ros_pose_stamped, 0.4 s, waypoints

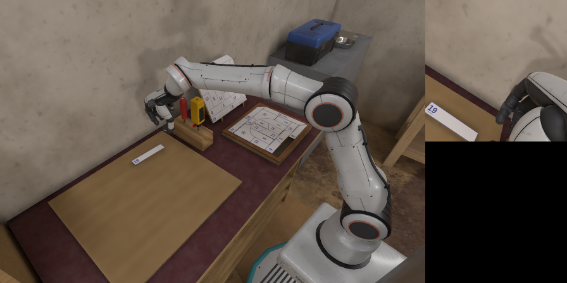R 757 217 142, -2 0 -100, 100 6 -2, 17, tips 24 40 154, 24 94 157, 9 61 106, -14 57 94, -31 56 84. Base. Camera 80 575 744, 54 -50 -67, -68 -74 1
pose: {position: {x: 0.7574, y: 0.2171, z: 0.1415}, orientation: {x: -0.684, y: -0.730, z: 0.008, w: 0.010}}
gripper: {position: 0.0166}
thumb: {thumb_x: 0.0245, thumb_y: 0.0397, thumb_z: 0.1543}
index: {index_x: 0.0244, index_y: 0.0937, index_z: 0.1568}
middle: {middle_x: 0.0091, middle_y: 0.0615, middle_z: 0.1057}
ring: {ring_x: -0.0141, ring_y: 0.0569, ring_z: 0.0938}
little: {little_x: -0.0306, little_y: 0.0557, little_z: 0.0845}
base: {forward: 0.0000, left: 0.0000, turn_left: 0.000}

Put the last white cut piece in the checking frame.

pose: {position: {x: 0.7851, y: 0.2738, z: 0.0406}, orientation: {x: -0.687, y: -0.727, z: 0.000, w: 0.007}}
gripper: {position: 0.0163}
index: {index_x: 0.0244, index_y: 0.0936, index_z: 0.1567}
middle: {middle_x: 0.0091, middle_y: 0.0615, middle_z: 0.1059}
ring: {ring_x: -0.0142, ring_y: 0.0577, ring_z: 0.0932}
little: {little_x: -0.0303, little_y: 0.0557, little_z: 0.0845}
